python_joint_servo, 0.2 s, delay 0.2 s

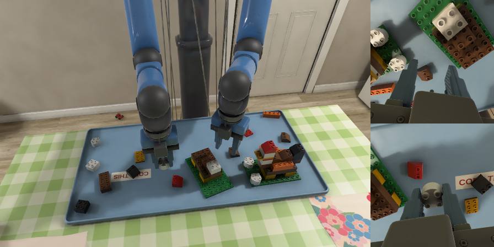R joints -5 22 87 0 -110 2, 541 -175 110, 0 0 -100, 5 -100 0, 30. L joints -24 22 86 1 -109 -12, 507 20 108, 0 0 -100, -59 -81 0, 42. Torso joints 829. Base. Camera 975 -134 674, -72 5 -69, 10 99 -4
right.servo_j([-0.086, 0.379, 1.523, 0.003, -1.920, 0.040])
right.gripper.move(0.030)
left.servo_j([-0.413, 0.387, 1.504, 0.010, -1.899, -0.210])
left.gripper.move(0.042)
torso.move(0.829)
base.move(0.000, 0.000, 0.000)

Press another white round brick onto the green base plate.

right.servo_j([-0.258, 0.562, 1.261, 0.009, -1.836, 0.016])
right.gripper.move(0.000)
left.servo_j([-0.386, 0.287, 1.600, 0.009, -1.903, -0.730])
left.gripper.move(0.046)
